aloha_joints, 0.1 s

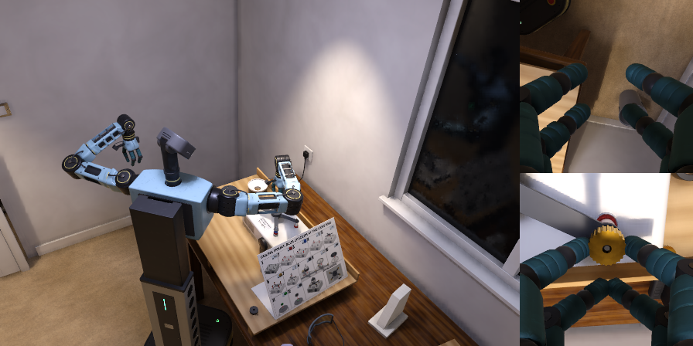R joints 72 68 -74 95 83 -90 -15, 483 -371 231, 1 0 -100, 75 66 1, 21, tips 18 -18 131, 19 19 132, -19 7 128, -19 -4 127. L joints 116 92 -88 124 -74 113 96, 330 371 400, 0 0 -100, 49 87 0, 28, tips 19 22 131, 19 -22 131, -19 -21 131, -19 21 131. Torso joints 757. Base. Camera -1129 -682 1607, 77 20 -60, 27 -96 3
[2.022, 1.603, -1.537, 2.172, -1.297, 1.972, 1.677, 0.25, 0.019, 0.022, 0.131, 0.019, -0.022, 0.131, -0.019, -0.021, 0.131, -0.019, 0.021, 0.131, 1.260, 1.188, -1.285, 1.662, 1.456, -1.568, -0.263, 0.19, 0.018, -0.018, 0.131, 0.019, 0.019, 0.132, -0.019, 0.007, 0.128, -0.019, -0.004, 0.127, 0.757, 0.000, 0.000, 0.000]

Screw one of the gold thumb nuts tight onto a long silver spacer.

[2.022, 1.601, -1.536, 2.169, -1.296, 1.974, 1.677, 0.25, 0.019, 0.022, 0.131, 0.019, -0.022, 0.131, -0.019, -0.022, 0.131, -0.019, 0.021, 0.130, 1.269, 1.231, -1.304, 1.705, 1.466, -1.559, 0.375, 0.05, 0.018, 0.001, 0.123, 0.019, -0.010, 0.118, -0.019, -0.008, 0.119, -0.019, 0.011, 0.118, 0.756, 0.000, 0.000, 0.001]
